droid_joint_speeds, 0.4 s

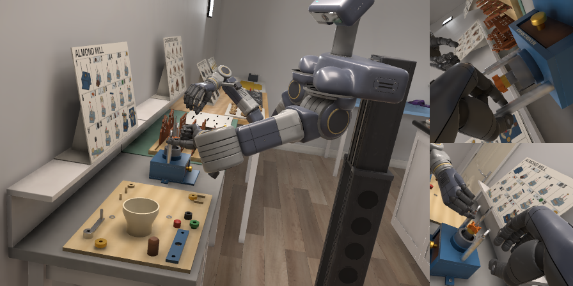R joints 58 48 -28 84 98 -103 -58, 471 -283 216, 22 48 -85, 31 79 53, 20, tips 15 30 124, 21 64 125, 4 64 125, -12 65 122, -28 67 109. L joints 31 74 -113 108 -27 -36 16, 509 -63 145, 97 -17 -20, 19 98 6, 4, tips 15 -33 124, 16 -59 126, 6 -45 63, -10 -43 56, -22 -42 51. Torso joints 590. Base. Camera 272 1210 549, 7 -95 -29, -99 -11 13

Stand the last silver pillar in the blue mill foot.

[0.00, 0.00, 0.00, 0.00, 0.00, 0.00, 0.00, 0.79, 0.000, 0.000, 0.000, 0.000, 0.000, 0.000, 0.000, 0.000, 0.000, 0.000, 0.000, 0.000, 0.000, 0.000, 0.000, 0.00, 0.00, 0.00, 0.00, 0.00, 0.00, 0.00, 0.90, -0.001, 0.029, 0.005, -0.003, -0.028, 0.006, 0.000, 0.000, 0.000, 0.000, 0.000, 0.000, 0.000, 0.000, 0.000, 0.000, 0.000, 0.000, 0.000]
